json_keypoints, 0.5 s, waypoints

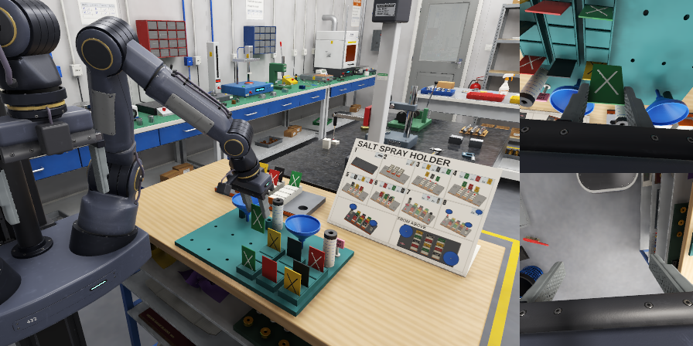R 376 -31 381, 0 0 -100, 0 100 0, 110. L 359 418 167, 0 32 -95, -100 -2 -1, 44. Base. Camera 869 -176 601, -60 70 -39, 76 65 0
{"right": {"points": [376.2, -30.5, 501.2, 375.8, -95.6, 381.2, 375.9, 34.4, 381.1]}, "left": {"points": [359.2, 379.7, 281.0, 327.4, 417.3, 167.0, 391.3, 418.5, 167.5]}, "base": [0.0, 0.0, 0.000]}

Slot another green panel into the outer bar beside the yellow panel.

{"right": {"points": [375.9, -29.2, 501.3, 375.8, -94.3, 381.3, 375.9, 35.7, 381.2]}, "left": {"points": [236.1, 552.0, 316.8, 208.5, 574.4, 199.1, 262.7, 576.9, 199.3]}, "base": [0.0, 0.1, 0.000]}
